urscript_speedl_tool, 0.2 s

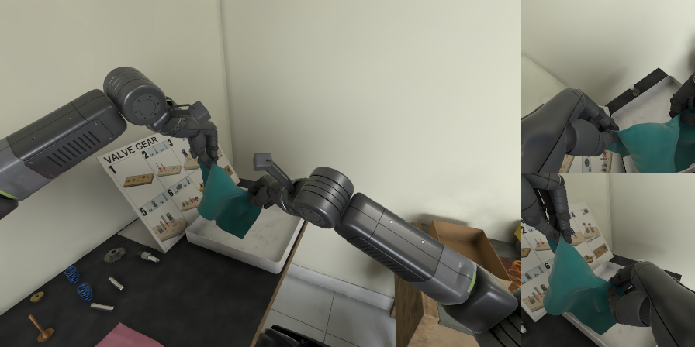R -36 323 435, -65 74 19, 12 -14 98, 0, tips 19 69 109, 20 77 125, 4 69 124, -13 72 122, -28 75 109. L -123 242 500, 7 98 16, -41 18 -89, 0, tips 16 -42 124, 22 -52 126, 3 -48 125, -13 -47 122, -27 -49 110. Base. Head 9 20. Camera 504, -1 48 88, 100 2 0

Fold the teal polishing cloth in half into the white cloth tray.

speedl(in_tool([0.000, 0.000, 0.000, 0.00, 0.00, 0.00]), a=5) # right
rq_move(254) # right
set_thumb([0.000, 0.000, 0.000]) # right
set_index([0.000, 0.000, 0.000]) # right
set_middle([0.000, 0.000, 0.000]) # right
set_ring([0.000, 0.000, 0.000]) # right
set_little([0.000, 0.000, 0.000]) # right
speedl(in_tool([0.000, 0.000, 0.000, 0.00, 0.00, 0.00]), a=5) # left
rq_move(255) # left
set_thumb([0.000, 0.000, 0.000]) # left
set_index([0.000, 0.000, 0.000]) # left
set_middle([0.000, 0.000, 0.000]) # left
set_ring([0.000, 0.000, 0.000]) # left
set_little([0.000, 0.000, 0.000]) # left
set_base([0.000, 0.000, 0.00])
set_head([0.00, 0.00])
